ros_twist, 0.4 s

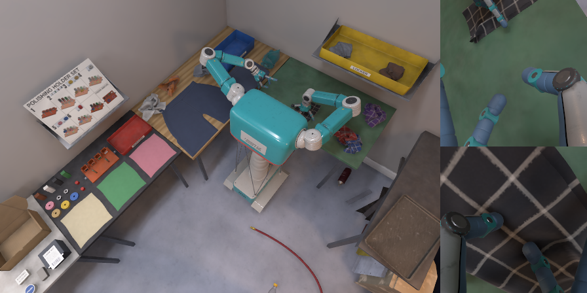R 389 -76 812, 0 0 -100, 100 -6 0, 31, tips 0 -22 122, 96 0 109, 0 22 122, -96 0 108. L 349 218 961, 16 -74 -65, -98 -21 -1, 26, tips 0 20 123, 92 0 112, 0 -19 123, -94 0 110. Base. Camera -709 -375 2350, 30 35 -89, 65 -76 -8

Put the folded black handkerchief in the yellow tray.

right_twist: {linear: {x: 0.000, y: 0.000, z: 0.001}, angular: {x: 0.00, y: 0.00, z: 0.00}}
right_gripper: {position: 0.013}
right_thumb: {thumb_x: 0.000, thumb_y: 0.022, thumb_z: -0.010}
right_index: {index_x: -0.019, index_y: 0.000, index_z: 0.014}
right_middle: {middle_x: 0.000, middle_y: -0.029, middle_z: -0.010}
right_ring: {ring_x: 0.011, ring_y: 0.000, ring_z: 0.009}
left_twist: {linear: {x: 0.000, y: 0.000, z: 0.000}, angular: {x: 0.00, y: 0.00, z: 0.00}}
left_gripper: {position: 0.026}
left_thumb: {thumb_x: 0.000, thumb_y: 0.000, thumb_z: 0.000}
left_index: {index_x: 0.000, index_y: 0.000, index_z: 0.000}
left_middle: {middle_x: 0.000, middle_y: 0.000, middle_z: 0.000}
left_ring: {ring_x: 0.000, ring_y: 0.000, ring_z: 0.000}
cmd_vel: {linear: {x: 0.000, y: 0.000}, angular: {z: 0.000}}
